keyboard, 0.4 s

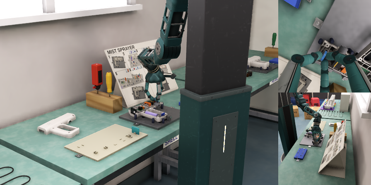R 84 615 1835, 3 100 3, -62 4 -78, 9, tips 0 -15 152, 10 6 150, -10 6 150. Base. Camera 674, 0 30 95, 100 0 0

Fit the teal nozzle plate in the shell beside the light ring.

> r5 s1 z5 thumb 0 -1 0 index 2 1 1 middle -1 1 1
